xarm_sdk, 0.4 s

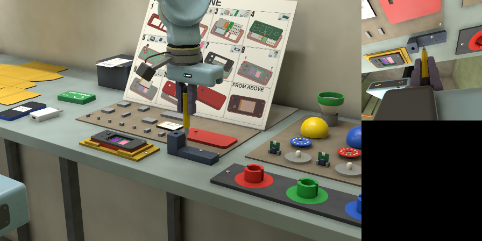R 456 -253 100, -1 0 -100, 1 -100 0, 12. Base. Camera -332 -830 421, 76 56 -34, 59 -81 -2
arm.set_servo_cartesian([456.2, -253.3, 100.3, -179.8, 0.5, 0.3])
arm.set_gripper_position(138)
base.move(0.0, 0.0, 0.0)

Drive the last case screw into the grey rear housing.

arm.set_servo_cartesian([456.2, -253.4, 106.4, -179.8, 0.5, 0.4])
arm.set_gripper_position(0)
